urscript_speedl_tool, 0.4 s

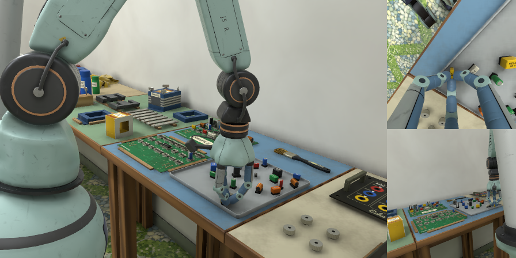R 92 385 688, 0 100 0, 64 0 77, 3, tips 0 -10 147, 10 6 146, -6 3 146. Base. Camera 411, 1 31 95, 100 -3 0

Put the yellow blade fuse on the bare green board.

speedl(in_tool([0.029, 0.012, -0.065, 0.00, 0.00, 0.06]), a=5)
rq_move(255)
set_thumb([0.000, 0.000, 0.000])
set_index([0.000, 0.000, 0.000])
set_middle([0.000, 0.000, 0.000])
set_base([0.000, 0.000, 0.000])
